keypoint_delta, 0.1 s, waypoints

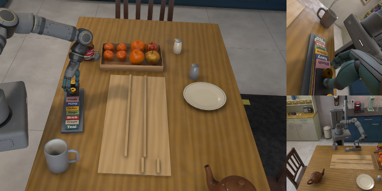R -247 941 1159, 0 100 0, -51 0 -86, 37, tips 12 15 104, 21 64 105, 5 64 105. Base. Camera 1027, 3 64 77, 100 -5 0

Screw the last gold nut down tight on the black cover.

R498508502456499501544499499t500500500i500499500m500499500 B500500500
